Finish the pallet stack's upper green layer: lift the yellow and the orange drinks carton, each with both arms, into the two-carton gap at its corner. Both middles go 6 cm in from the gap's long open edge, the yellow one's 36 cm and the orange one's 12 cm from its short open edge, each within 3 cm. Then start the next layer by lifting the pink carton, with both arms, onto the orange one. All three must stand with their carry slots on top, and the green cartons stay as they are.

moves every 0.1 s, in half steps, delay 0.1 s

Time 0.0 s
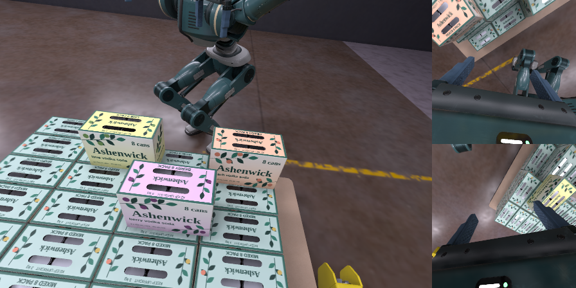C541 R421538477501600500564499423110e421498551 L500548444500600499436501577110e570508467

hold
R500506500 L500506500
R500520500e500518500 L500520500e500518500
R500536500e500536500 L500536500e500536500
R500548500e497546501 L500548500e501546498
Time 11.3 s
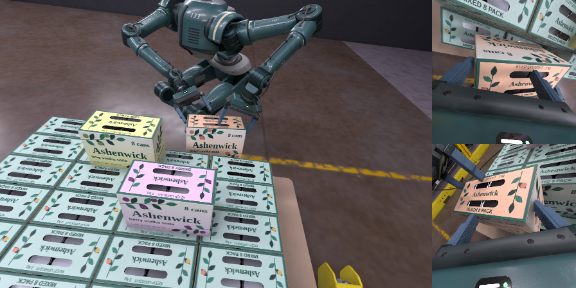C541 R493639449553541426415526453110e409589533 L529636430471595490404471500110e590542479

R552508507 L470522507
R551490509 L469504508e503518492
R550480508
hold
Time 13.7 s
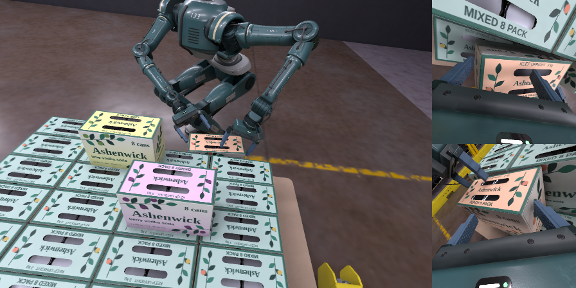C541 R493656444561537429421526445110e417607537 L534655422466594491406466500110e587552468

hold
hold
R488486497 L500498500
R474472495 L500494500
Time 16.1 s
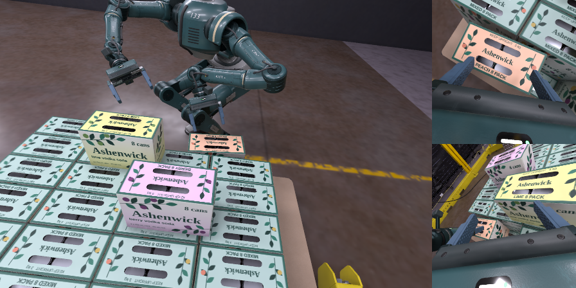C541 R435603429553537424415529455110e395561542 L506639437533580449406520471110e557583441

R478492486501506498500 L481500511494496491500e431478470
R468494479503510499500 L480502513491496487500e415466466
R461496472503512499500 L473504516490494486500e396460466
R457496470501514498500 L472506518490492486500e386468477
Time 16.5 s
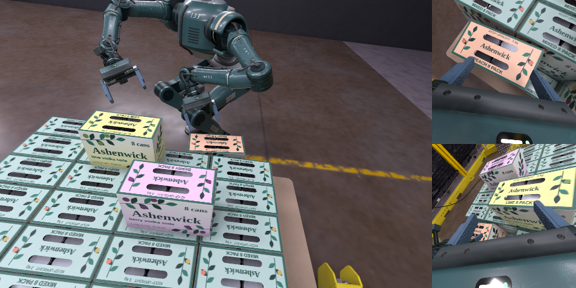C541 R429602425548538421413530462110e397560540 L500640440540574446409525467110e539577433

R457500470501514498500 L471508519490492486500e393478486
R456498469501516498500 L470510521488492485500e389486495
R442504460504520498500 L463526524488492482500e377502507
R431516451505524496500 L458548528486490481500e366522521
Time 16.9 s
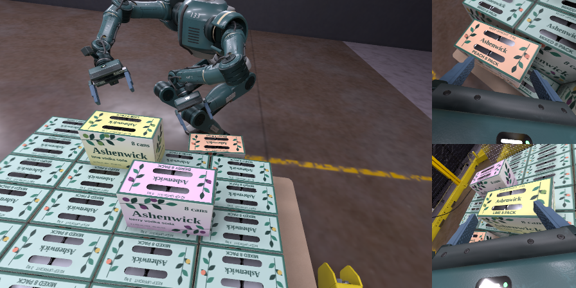C541 R418602418539538416409532473110e401562536 L493643444552563442415532459110e514574432

R448530462502520497500 L469570518488492485500e393536526
R474546478501514498500 L485586505492494490500e431550527
R495552492 L503596492
R509546501500504500500 L511596486499500497500
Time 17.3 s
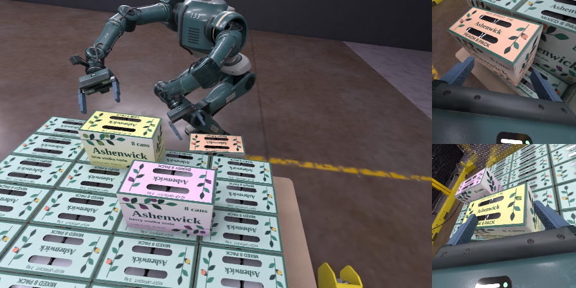C541 R412610412531539413408534483110e407570532 L489660446560554441420536452110e498584437

R508528503500502500500 L514584483
R503516502 L512570484
L511548490
L506528494
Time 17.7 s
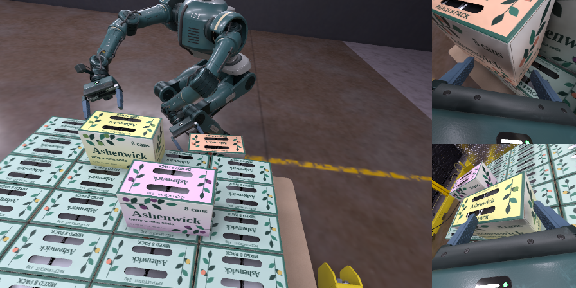C541 R413615413530539413408534484110e407572532 L492675443561553441421537452110e498593440

L502512497
hold
L500500500
hold
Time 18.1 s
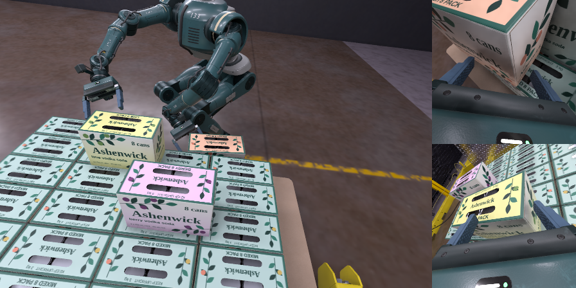C541 R413614413530539413407534484110e407572532 L493677442560554441420537452110e498594440

hold
L504500500
L513502499
L527506498
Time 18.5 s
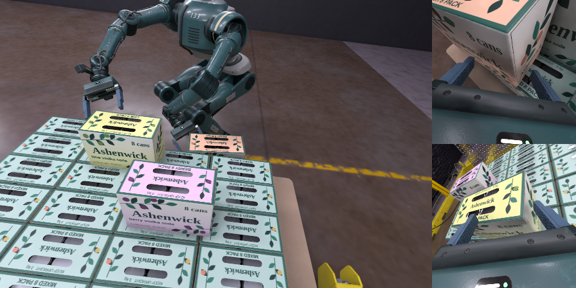C541 R413614413530539413407534484110e407572532 L494677442560554441420537452110e499594440

L540510497
L550516496500502500500e546514491
L567522496e565524492
L581528495503498495500e575528494
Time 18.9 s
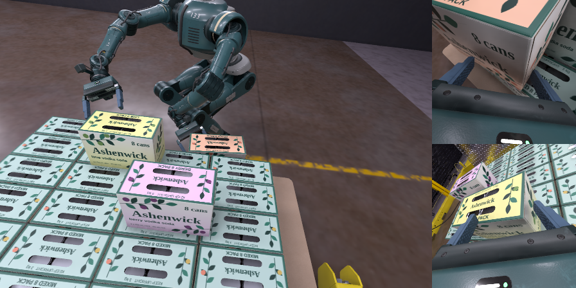C541 R413614413530539413407534484110e407572532 L500679442556555438417533455110e507596438

L579532496e568526498
L567528496506494490500e554522501
L555522495e537516502
L540516497e522510502
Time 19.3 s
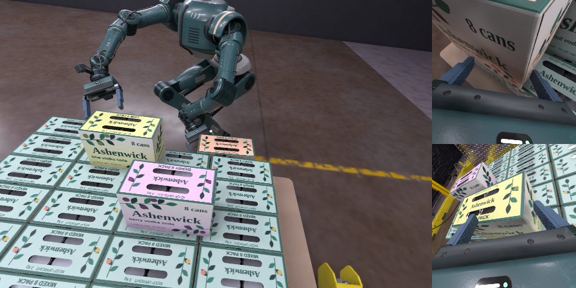C541 R413615413530539413408534484110e407572532 L510682441555555437416533456110e517600438

hold
L517506499
hold
hold
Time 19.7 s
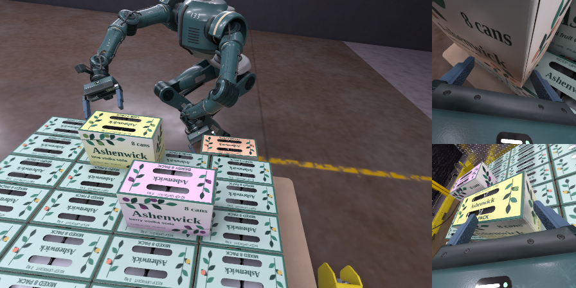C541 R413614413530539413407534484110e407572532 L511683441555555438417534456110e518600438

L525506497
L535506497502496494500
L554506494503496492500e537500498
L570504490502496489500e558502499
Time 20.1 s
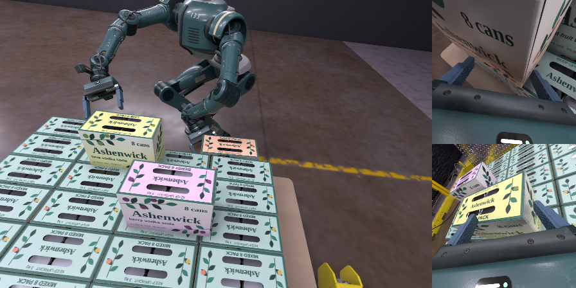C541 R413614413530539413408534484110e407572532 L514683440554556437416533458110e521600438

L580506490503498492500e574502503
L583506489503498492500e575498505
L585506490503496492500e573496509
L582506491e566492509
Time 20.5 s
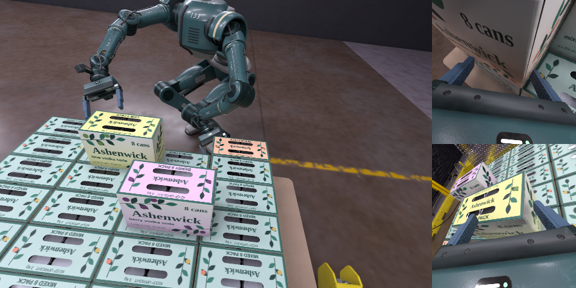C541 R413614413530539413408534484110e407572532 L527683438552555435414533460110e536599439

L574504493503494492500e556492510
L568504494e548494510
L553504496e533496507
L540504497503494492500
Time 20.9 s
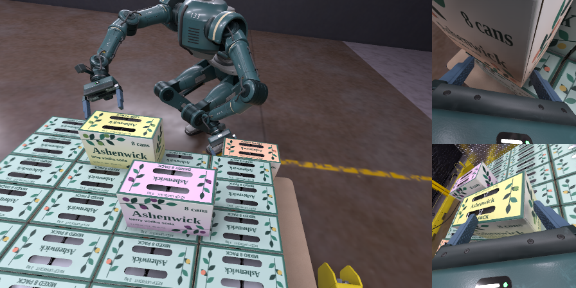C541 R413614413530539413408534484110e407572532 L537683437552555435414533461110e546597440

R500500500 L527506498
hold
hold
L512502503
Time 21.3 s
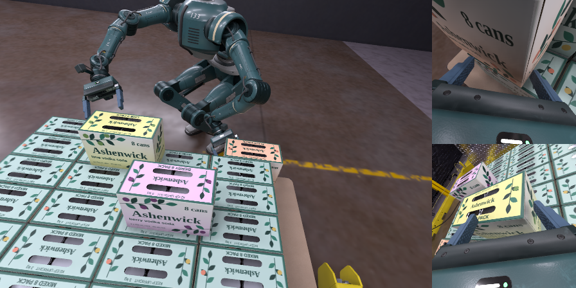C541 R413614413530539413408534484110e407572532 L537683437551556434414533461110e547597440

L498498506
L471488512
L443470515504498498500
L424448515507502504500
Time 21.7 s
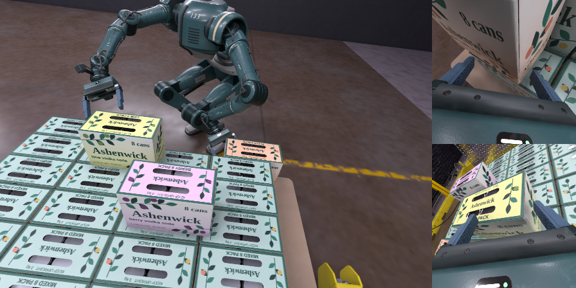C541 R413614413530539413407534484110e407572532 L531680439554555436416536460110e543598440

L418432514509504508500
L420416506512506510500e495460485
L427404496515510514500e510444485
L438398486517512518500
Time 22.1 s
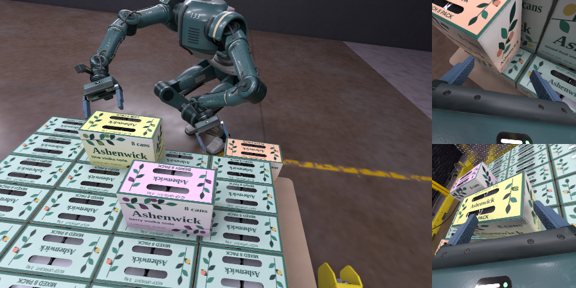C541 R413614413530539413408534484110e407572532 L514662441545565439411532468110e542590437

L443394478520512520500
L445392467522514521500
L446396458523514524500
L447400449524514525500
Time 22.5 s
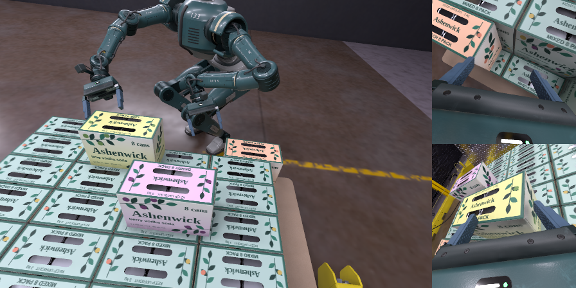C541 R413614413530539413408534484110e407572532 L502640434527581448404521481110e555576438

L447402442524516525500
L445406438524516525500
L441412436524516525500
L432420432526516526500
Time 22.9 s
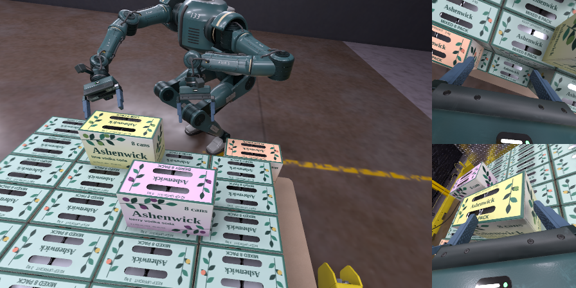C541 R413614413530539413408534484110e407572532 L491620422505592462400504495110e562570442

L425428432526516526500
L418438431526516526500e456486479
L414448430527516529500e446486477
L410464433525516528500e437490476
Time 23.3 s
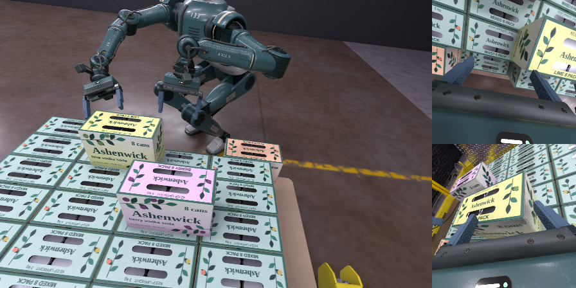C541 R413614413530539413407534484110e407572532 L473605407482597483402483506110e553567437

L413486439523514524500e431498477
L422510452517512518500
L439534466511508512500
L456548479507504507500
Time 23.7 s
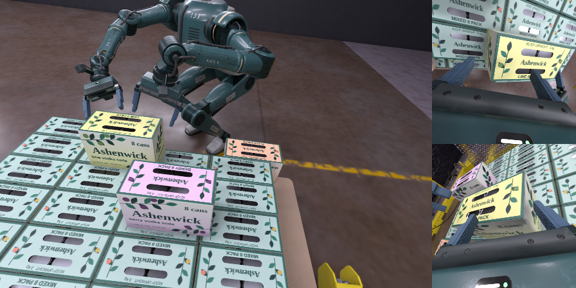C541 R413614413530539413407534484110e407572532 L457606397467595498406468512110e539568433

L473550487502502504500
L484542495
L494530498
L498516499
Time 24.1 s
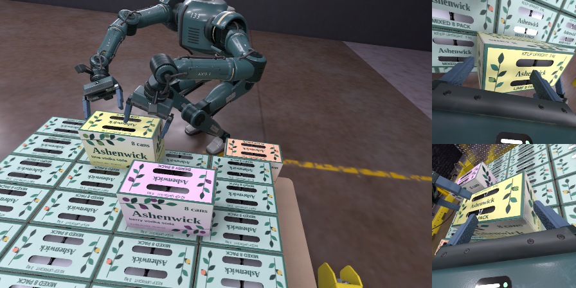C541 R413614413530539413407534484110e407572532 L453614395466594500407466512110e535571432

hold
hold
hold
R504500498 L496500500
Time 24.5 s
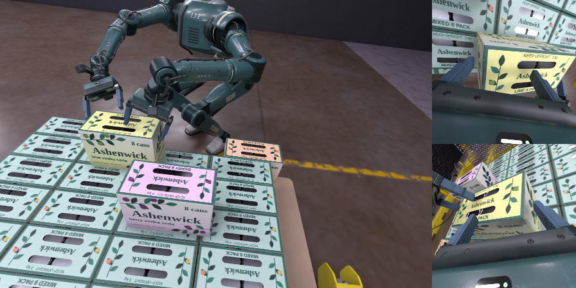C541 R413614413530539413407534484110e407572532 L453615395466594500407466512110e535571432

R509498497 L490502501
R519498493 L483502501
R524498492 L477502502
R531500489 L473502504
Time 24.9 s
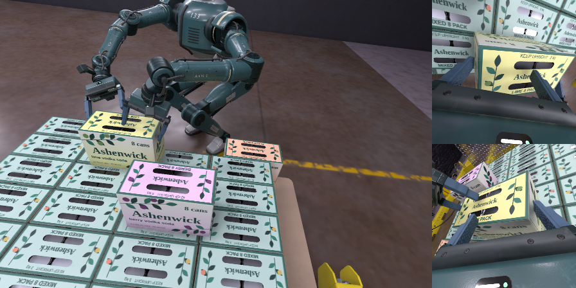C541 R415614412528539413407534485110e408571531 L450616395467594500406467512110e532571432

R544498488 L471500505
R551498487 L466500509
R557498489 L463498509
hold
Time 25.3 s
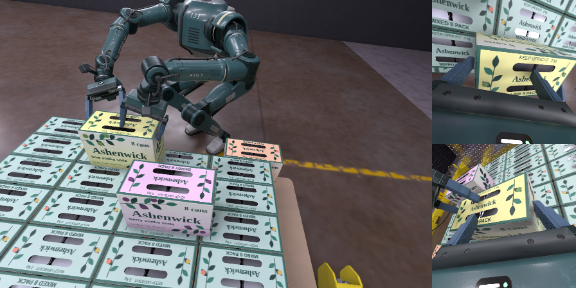C541 R415614411523541412406531490110e409569530 L450616394472596499405472510110e530571432

R558498492 L464496512
hold
hold
R556494494 L464490512
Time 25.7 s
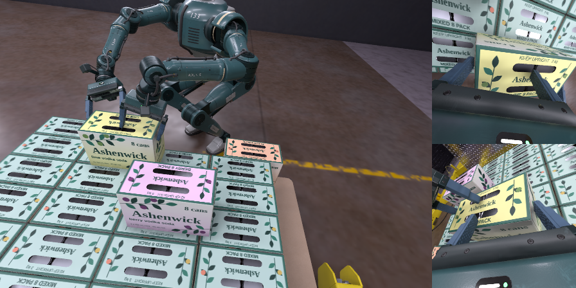C541 R415614410522541412405531491110e409569530 L450616394473596498404473510110e529571432

R554488494 L465484513
R553474496 L466470512
R553460496 L466456512
R551446495 L467438514
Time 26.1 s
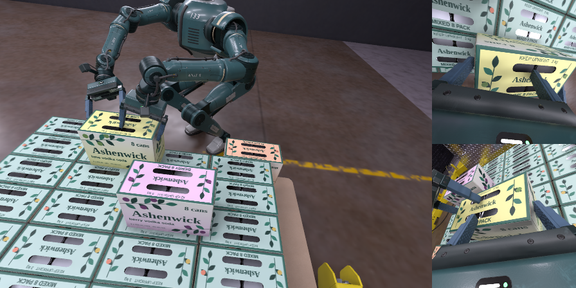C541 R415612410523542412406532491110e409567531 L450615393472596499405472510110e529570432

R550444496 L468432517
R553454496e506496494 L468440517e493480500
R551466495e512498493 L468452517
R553476496
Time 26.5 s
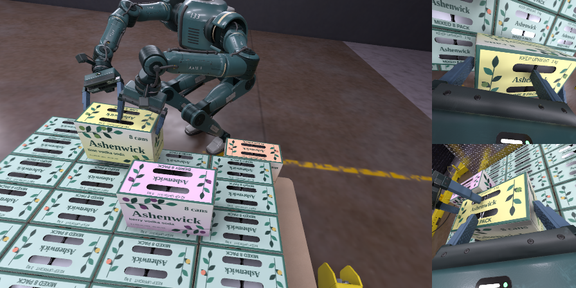C541 R415605411523542412406532491110e409562531 L449608393471596499405471511110e529567432

hold
hold
hold
L468472517
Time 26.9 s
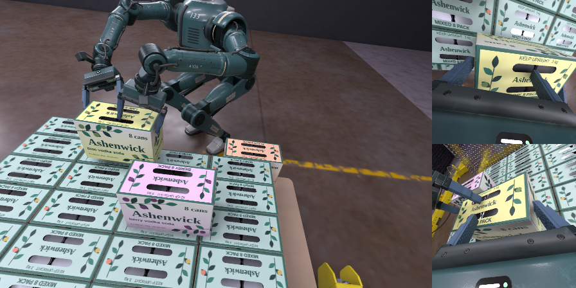C541 R415604411523542412406532491110e409560531 L450608393471596499405471511110e529567432

L469472518
R564488501 L480472523
R577488509 L494474532
R597486522497484493500 L513474542
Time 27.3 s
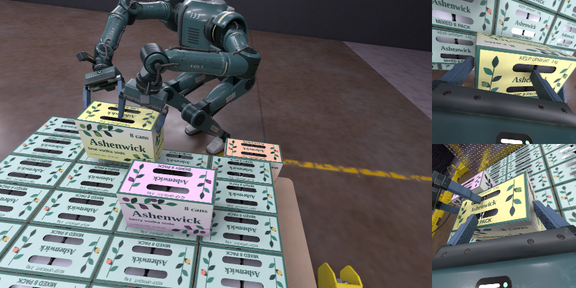C541 R417605412523542412406532491110e408559532 L452608395471596499405471511110e532567432

R614484530 L530474553
R630484538499484494500 L547474561
R637486543500482493500 L555476566
R641484548 L558476568501502513500
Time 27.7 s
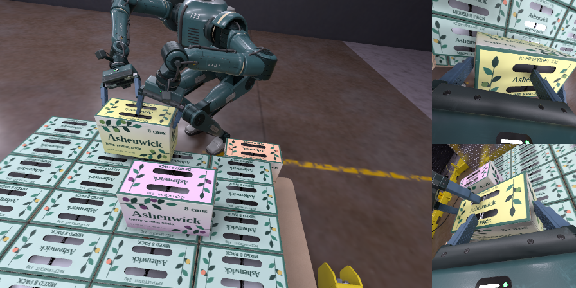C541 R432605420522545413406532493110e407549535 L467608404471596498405471511110e549568436

R639484546498482492500 L557476567
R641484548 L558478566
R641486548497482493500 L557478563
R641488548498482492500 L558480566
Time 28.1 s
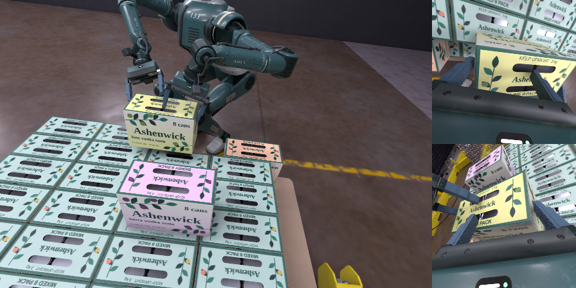C541 R450605431521547414406532494110e410540536 L485608415470596498405471510110e568568446

R637486545498482492500 L556482565
R629496543498482492500e514514485 L548492559e564504560
R618506535 L537504550
R596526521 L515524536
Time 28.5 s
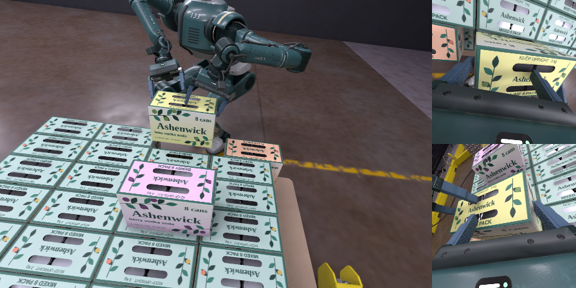C541 R466608440520550416405532496110e416537534 L501610425470596498405471510110e583569459

R581540511 L499542528
R563554502e476596478 L482556517
R556560498e469618482 L475562513
R549566494e470630488 L470566509
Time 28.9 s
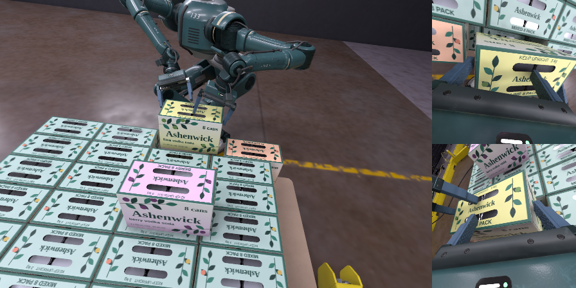C541 R470622441521550416405532495110e414552530 L505624426471596498405471510110e586568464

R549564494e477630495 L467564510
R548558495e486620500 L467558510e493504486
R550546496e495598504 L469546508
R550530496e502578504 L469530508
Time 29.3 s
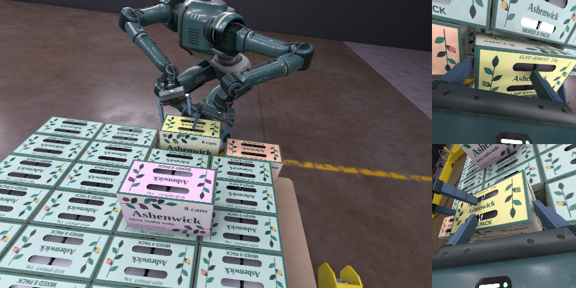C541 R470638440521550416405532495110e410573530 L505640426470595498405471510110e584568461

R550512496e505556503 L469512508
R550498499e502536504 L467498510
Re504524500
R549478501494484491500
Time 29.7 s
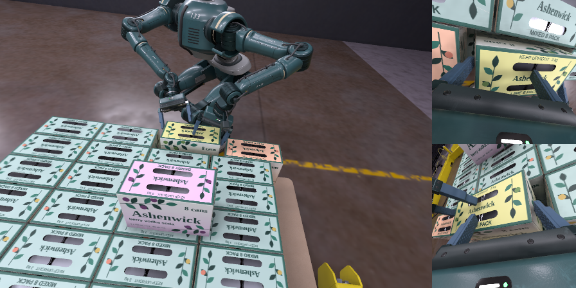C541 R470643440522550416405532495110e410579530 L505645426470595498405471510110e583567460

hold
L467482510
R550480499
R549486498 L467488507
